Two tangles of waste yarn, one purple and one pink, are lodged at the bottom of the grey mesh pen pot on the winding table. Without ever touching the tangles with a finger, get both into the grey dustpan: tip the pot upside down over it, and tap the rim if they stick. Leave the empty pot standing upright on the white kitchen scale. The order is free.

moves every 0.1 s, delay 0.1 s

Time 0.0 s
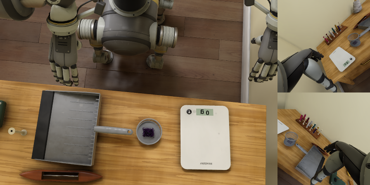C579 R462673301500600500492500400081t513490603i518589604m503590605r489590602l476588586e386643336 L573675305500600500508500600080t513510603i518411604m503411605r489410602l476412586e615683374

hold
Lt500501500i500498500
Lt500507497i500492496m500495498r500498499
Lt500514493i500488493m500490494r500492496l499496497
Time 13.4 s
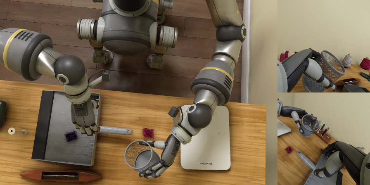C579 R472714269516599502506501400052t513507605i518572606m503572605r490572602l477574591e394672328 L506714242409538484493524597079t512507604i518413605m504418606r490418603l477419590e574720342

R513532488499497496500 L509513498517498515500
R508525494 L505513499511499510500
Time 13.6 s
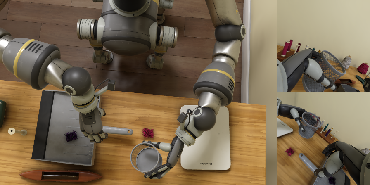C579 R476721265519598502508501400052t513507605i518572606m503572605r490572602l477574591e397676327 L508716241405528488490509599079t512507604i518413605m504418606r490418603l477419590e574721343

R504519497500500499500 L504513500506500506500
R502510499500500499500 L502508500
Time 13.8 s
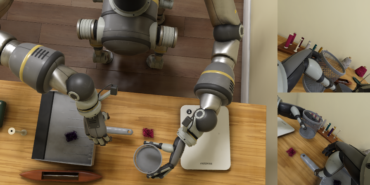C579 R478726264520598502509500400052t513507605i518572606m503572605r490572602l477574591e398679327 L509719241403522489489502599079t512507604i518413605m504418606r490418603l477419590e573722344

R500503500 L500503500501500501500
Lt499483503i501507502m499507501r500503500
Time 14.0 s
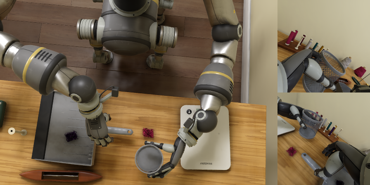C579 R478728264521598502509500400052t513507605i518572606m503572605r490572602l477574591e398679327 L510720241403521489489500599079t512507604i518413605m504418606r490418603l477419590e572722344

hold
R500503500t500502500m500498500r500498500l500497500
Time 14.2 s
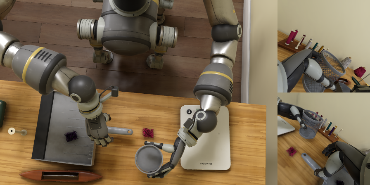C579 R478728264521598502509500400052t513507605i518572606m503572605r490572602l477574591e398679327 L509720241403520489489500599079t512508604i518413605m503418606r490418603l477419590e572722344

R500514500t500505500i500496500m500495500r500495500l500493500
R500525499t500509500i500493500m500491500r500492500
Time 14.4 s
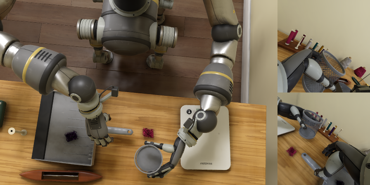C579 R478729264521598502509500400051t513508605i518572606m503571605r490571602l477572591e398680327 L509720241403520489489500599079t511508604i518413605m503418606r489418602l477419590e572722344

R500531499t500505500i500490500m500495500r500495500l500494500e504513500 Lt501483503i500506502m500506500r500504501
R501530499t500504500i500496500m500495500r500495500l500495500e504512501
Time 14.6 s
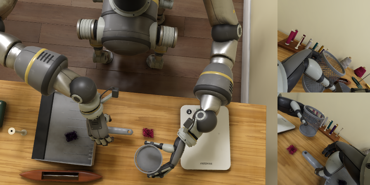C579 R478735264521598502509500400040t513513605i518567606m503565605r490566602l477567591e399683327 L509720241403521489489500599079t511508604i518413605m503418606r489418602l477419590e572723344

R500524500t500503500i500496500m500496500r500496500
R500516500t500501500m500499500
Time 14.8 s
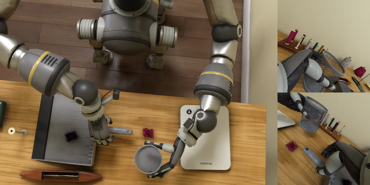C579 R478741264521598502509500400036t513515605i518563606m503563605r490564602l477564591e400686328 L509720241403521489489500599079t512507604i518413605m503418606r489418603l477419590e572722344

Rt500510498i500492498m500497499r500498500
R500503500t500501500i500499500m500499500
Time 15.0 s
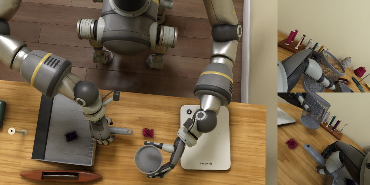C579 R478744264521598502509500400033t513516605i518561606m503562605r490562602l477563591e400687328 L509720241403521489489500599079t512507604i518413605m503418606r489418603l477419590e572722344

R500500500t500505499i500497499m500498499
Rt500497501i500503501m500500501
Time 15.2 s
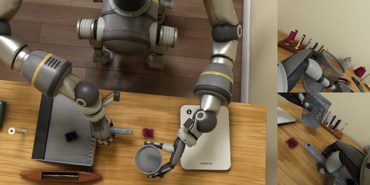C579 R478744264521598502509500400027t513520604i518559605m503560605r490561602l477563591e400687328 L509720241403521489489500599079t512507604i518413605m503418606r489418603l477419590e572722344

Rt500500501i500499500m500499500r500498500l500497500
Rt500503500i500496500m500496500r500495500l500494500
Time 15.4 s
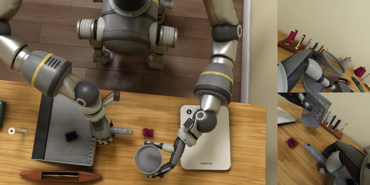C579 R478744264521598502509500400028t513519605i518559605m503560605r490561602l477562591e400687328 L509720241403521489489500599079t512507604i518413605m503418606r489418603l477419590e572722344

Rt500505500m500495500r500495500 Lt501483503i499506502r500503500
Rt500505500i500495500m500495500r500495500l500494500
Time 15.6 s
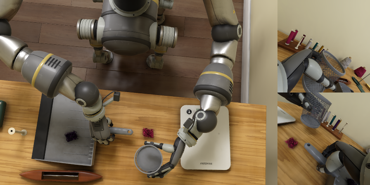C579 R478744264521598502509500400022t513522604i518556605m504557605r490557602l476558591e400687328 L509720241403521489489500599079t512507604i518413605m503418606r489418603l477419590e572723344

Rt500502500i500501500m500495500r500495500l500495500
Rt500499500m500495500r500495500l500495500
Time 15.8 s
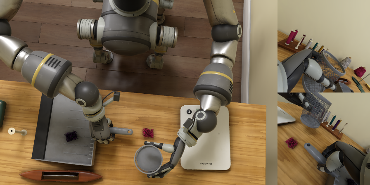C579 R478744264521598502509500400020t513522605i518556606m504554605r490554602l476555591e400687328 L509720241403521489489500599079t512507604i517413605m503418606r489418603l477419590e572723344

Rm500495500r500495500l501495500
Rt501517495i500490498m500497498l501497500
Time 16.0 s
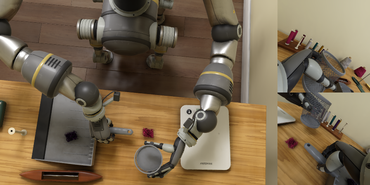C579 R478744264521598502509500400021t513521605i518557605m503553606r490551602l476552591e400687328 L509720241403521489489500599079t512507604i517413605m503418606r489418603l477419590e572723344

Rt504534485i499482494m500493496
Rt506543475i499477490m500490494r500494497
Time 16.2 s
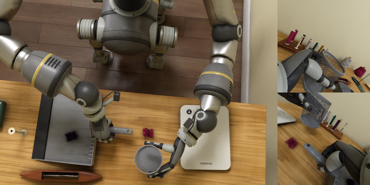C579 R478744264521598502509500400017t513524604i518555605m503553605r490551603l477551591e400687328 L509720241403521489489500599079t512507604i517413605m503418606r489418603l477419590e572723344

R501500501t505541476r501492497
R506499509500497500500t505540477i499476490m501488495
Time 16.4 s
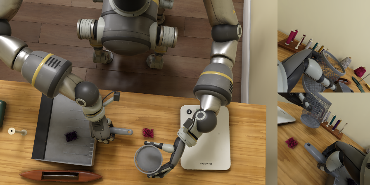C579 R478744264521598502509500400016t514526604i518555605m503553605r489550602l477551591e400687328 L509720241403521489489500599079t512507604i517413605m503418606r489418603l477419590e572723344

R512497519500493500500r501493497
R520495532500488500500 Lt499483503m501506500r501504500
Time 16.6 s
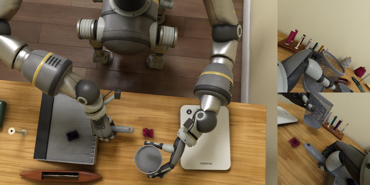C579 R480744268521598503514500401016t514525604i520554605m503552605r490550602l477551591e399687328 L509720241403521489489500599079t512507604i517413605m503418606r489418603l477419590e572723344

R526492542500484500500
R528493548500482500500
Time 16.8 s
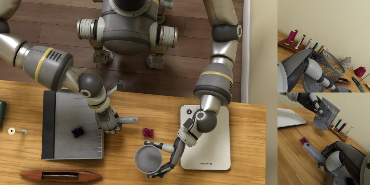C579 R485743277520598505525500403016t515525604i521554605m504552605r490550602l477551591e398687329 L509720241403521489489500599079t512508604i517413605m503418606r489419602l477419590e572723344

R527495549500482500500
R527498550501482500500
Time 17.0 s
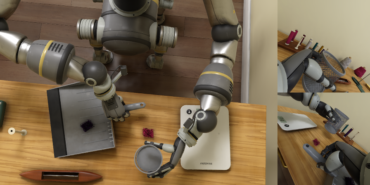C579 R491742287519598507538500407016t515525604i521554605m504552605r490550602l477551591e398687329 L509720241403521489489500599079t512508604i518413605m503418606r489419602l477419590e572722344

R526499550501482500500
R525500551500481500500
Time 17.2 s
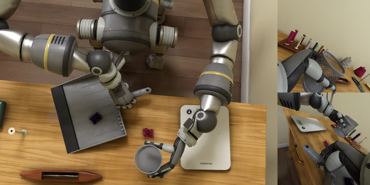C579 R496741298518598510550500413016t515525604i521554605m504552605r490550602l477551591e399688329 L509720241403521489489500599079t512508604i518413605m503418606r489419602l477419590e572722344

R524500551500481500500
R523500550501481500500e510500494
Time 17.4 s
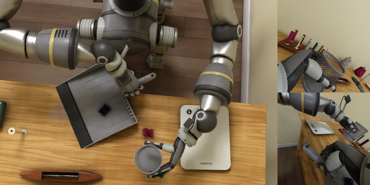C579 R501742309516598512561500421016t515525604i521554605m504552605r490550602l477551591e400689328 L509720241403521489489500599079t512508604i518413605m503418606r489419602l477419590e572723344

R521500549501481500500e511499493
R518499546500480500500
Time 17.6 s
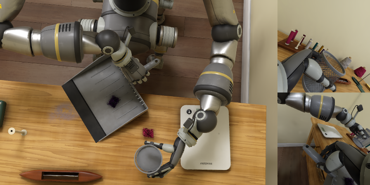C579 R505742320514598515572500430016t515525604i521554605m504552605r490550602l477551591e403689327 L509720241403521489489500599079t512508604i518413605m503418606r489419602l477419590e572723344

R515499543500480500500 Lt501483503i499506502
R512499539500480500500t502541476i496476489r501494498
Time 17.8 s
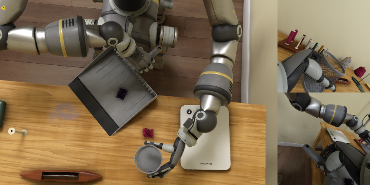C579 R508742329512598516581500442016t516525604i521554605m504552605r490550602l477551591e405689326 L509720241403521489489500599079t512508604i517414605m503418606r489419602l477419590e572723344

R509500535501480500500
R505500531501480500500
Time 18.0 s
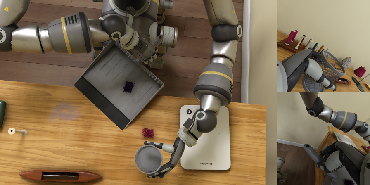C579 R510742337510598518589500454015t515525604i516554605m503552605r490549602l477551591e407688324 L509720241403521489489500599078t512507604i517414605m503418606r489419602l477419590e572723344

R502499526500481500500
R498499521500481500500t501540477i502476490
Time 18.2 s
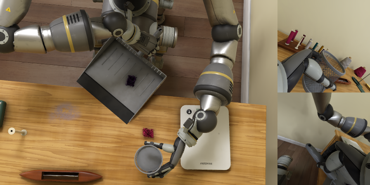C579 R510742343507598519595500467015t516526604i514554605m503552605r490548601l477551591e409686323 L509720241403521489489500599078t512507604i517414605m503418606r489419602l477419590e572723344

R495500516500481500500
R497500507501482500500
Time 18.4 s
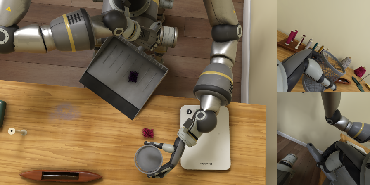C579 R509742347504598520598499481015t517526604i515555605m503551605r490547601l477551591e409682322 L509720241403521489489500599078t512507604i517414605m503418606r489419602l477419590e572723344

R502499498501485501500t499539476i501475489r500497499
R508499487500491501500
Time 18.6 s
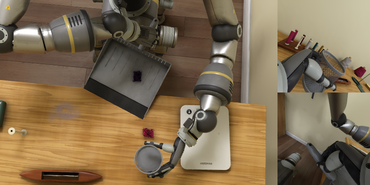C579 R509741346502598521600500492015t517526604i516555605m503551605r490547601l477551591e412677320 L509720241403521489489500599078t512507604i517414605m503418606r489419602l477419590e572723344

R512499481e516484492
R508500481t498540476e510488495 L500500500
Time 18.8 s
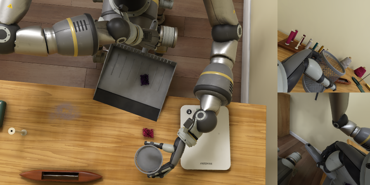C579 R511741343501598521600500495015t516525604i519555605m504552605r490549602l477551591e415674318 L509720241403521489489500599078t512507604i517414605m503418606r489419602l477419590e572723344

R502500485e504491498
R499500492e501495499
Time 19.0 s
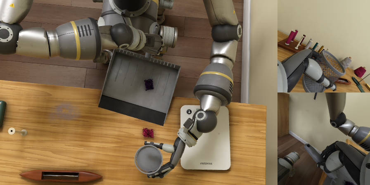C579 R512742339501598521600500495016t515525604i519554605m504552605r490549602l477551591e416672318 L510720241403521489489500599078t512507604i517414605m503418606r489419602l477419590e572722344

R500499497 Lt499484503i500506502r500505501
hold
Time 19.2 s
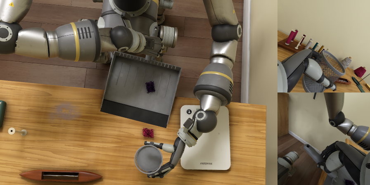C579 R512742339501598521600500495016t514525604i519554605m504552605r490550602l477551591e416672318 L509721241403521489489500599079t512507604i517413605m503418606r489419602l477419590e572723344

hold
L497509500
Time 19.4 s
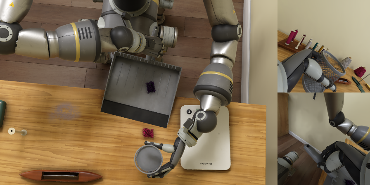C579 R512741338501598521600500495016t514525604i519554605m504552605r490550602l477551591e416672318 L509720241403521489489500599080t512508604i517413605m503418606r489419603l477419590e572723344

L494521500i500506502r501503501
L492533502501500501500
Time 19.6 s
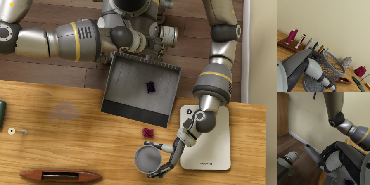C579 R512741339501598521600500495016t514525604i519554605m504552605r490550602l477551591e416672318 L508725241403521489489500599080t512508604i517413605m503418606r489419603l477419590e570724344

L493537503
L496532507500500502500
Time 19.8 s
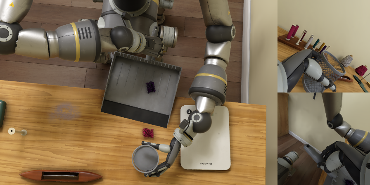C579 R512741338501598521600500495016t514525604i519554605m504552605r490550602l477551591e416672318 L507733242403520490489499599080t512508604i517413605m503418606r490418603l477419590e566727345

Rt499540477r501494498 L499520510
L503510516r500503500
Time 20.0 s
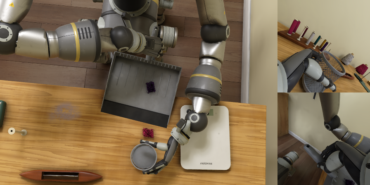C579 R512741338501598521600500495016t514525604i519554605m504552605r490550602l477551591e416672318 L506737244402518489489499599080t512508604i517413605m503418606r490418603l477419590e564730348

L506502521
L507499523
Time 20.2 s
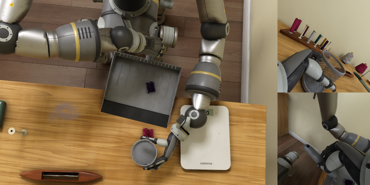C579 R512741338501598521600500495016t514525604i519554605m504552605r490550602l477551591e416672318 L507738248402519489489500599080t512508604i517413605m503418606r489418603l477419590e567731352

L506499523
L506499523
